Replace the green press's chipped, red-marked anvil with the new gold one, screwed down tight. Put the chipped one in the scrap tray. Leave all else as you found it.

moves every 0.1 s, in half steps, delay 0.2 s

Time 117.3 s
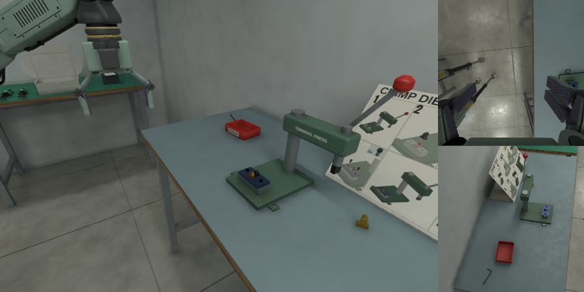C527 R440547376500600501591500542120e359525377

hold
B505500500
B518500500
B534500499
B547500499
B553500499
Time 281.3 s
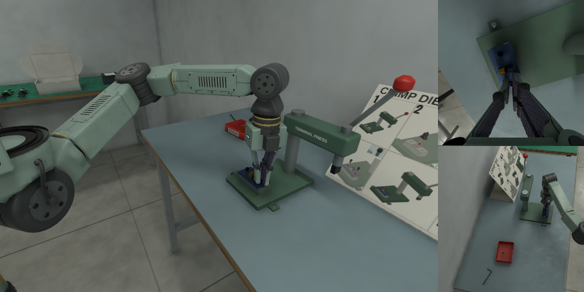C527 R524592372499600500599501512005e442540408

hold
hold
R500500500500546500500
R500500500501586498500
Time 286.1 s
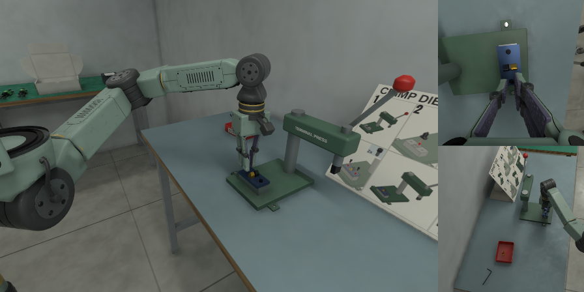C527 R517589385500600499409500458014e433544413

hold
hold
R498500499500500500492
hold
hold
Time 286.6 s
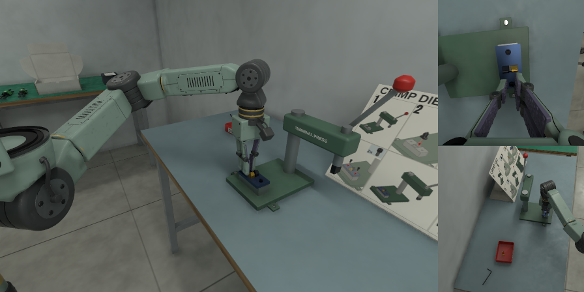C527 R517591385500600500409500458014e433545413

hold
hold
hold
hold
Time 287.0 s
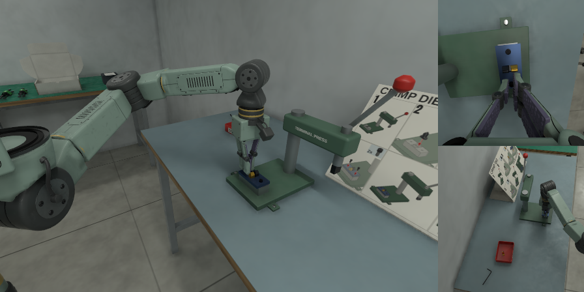C527 R517591385500600500409500458007e433545413

hold
R500500500500546500500
R501500498500590500500
R501500498500602500500e500498500
R501500498500600500500
R500500497500598500500
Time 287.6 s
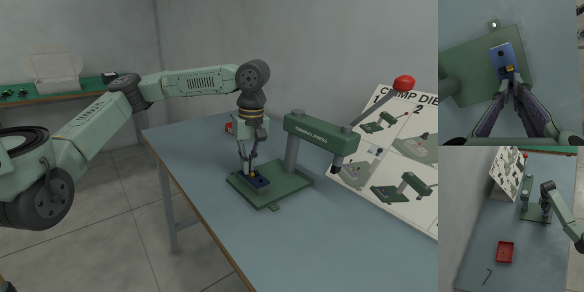C527 R517591385500600500401500488007e433548413

R498500499500596500500e502508501
R498502499500594500500e497488498
R498502499500596500500
R498502499500596500500
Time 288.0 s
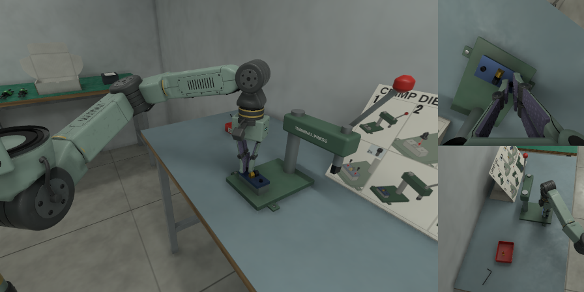C527 R517591385500600500418500557007e433548414

R498502499500596500500
R498502499500598500500
R500502500500580500507
R500502500500508500500
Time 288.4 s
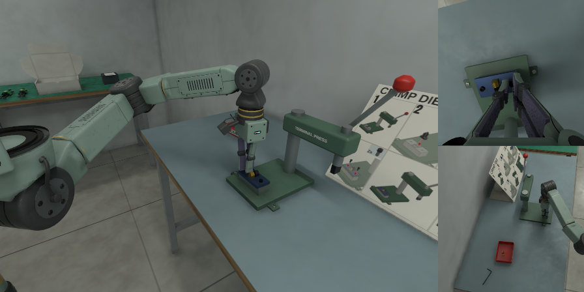C527 R517592385500600500476500597007e434550414

R500500500500434500500
R500500500500396500500e493472495
R502500501499388502500
R502500501500386500500
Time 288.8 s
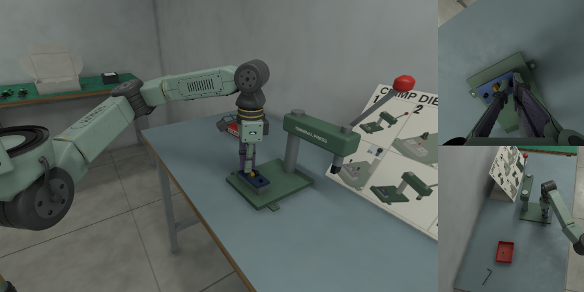C527 R517592385500600500485500599007e434551414

R502500501500386500500
R499498502500386500500
R500498500500388500493
R500500500500386500500e491462489
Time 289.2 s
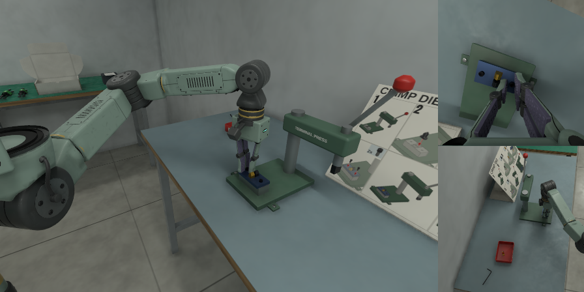C527 R517592385500600500417500555014e433544413

R500500500500402500500
R499498502500478500500
R500498500498564499500
R501498498498606499500
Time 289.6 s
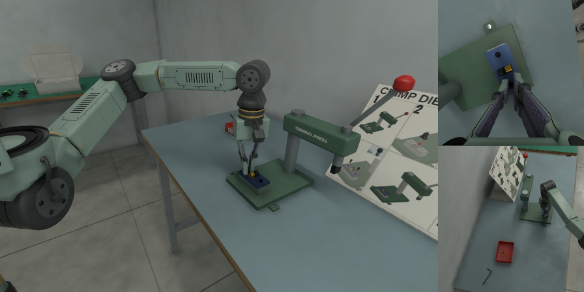C527 R517592385500600500402500479007e431537411

R500498497500614500497
R500498497500614500500
R498498499500614500500
R498498499500612500500
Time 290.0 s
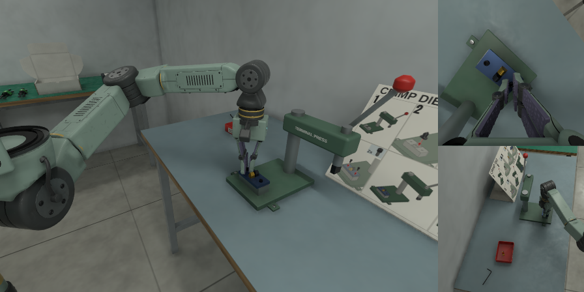C527 R517592385500600500408500539007e432543412

R498498499500612500500
R498496499500612500500
R498496499500598500508
R500496500500518500500
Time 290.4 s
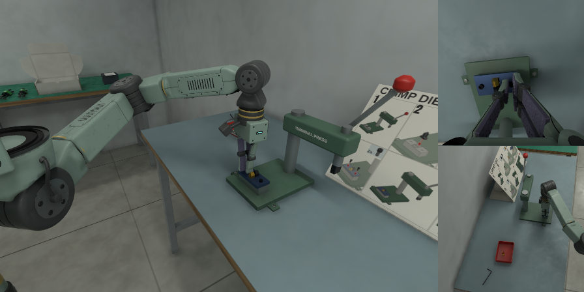C527 R517592385500600500468500595006e434549414

R500496500500436500500
R502498501500396500500
R502502501498388499500
R502500501500388500500
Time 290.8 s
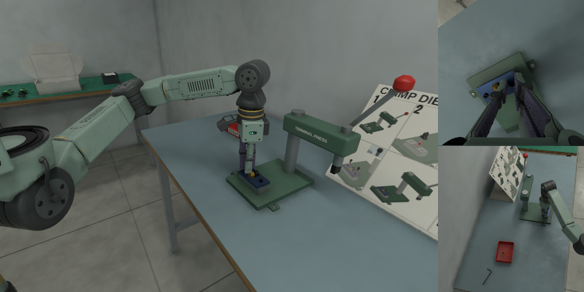C527 R517591385500600500485500599014e434550414

R500500500500388500500
R499500502500386500500
R499500502498386499492e489466492
R499500502500386500500
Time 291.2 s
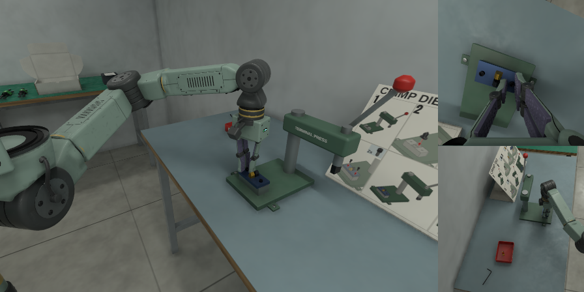C527 R517591385500600500417500556014e433545413

R500500500500394500500
R500500500500432500500
R500500500500474500500
hold
